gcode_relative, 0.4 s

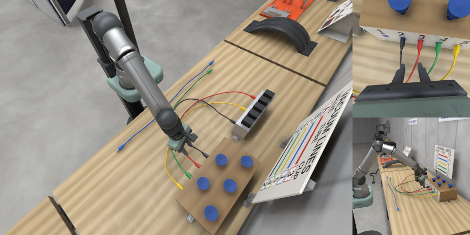R 627 -143 100, 37 8 -93, 22 -97 0, 34. Base. Camera 793 -344 822, -37 34 -86, 74 67 -6

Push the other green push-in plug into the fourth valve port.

G91 G1 X-43.0 Y90.7 Z-1.2 A0.2 B0.1 C11.8 S33.5
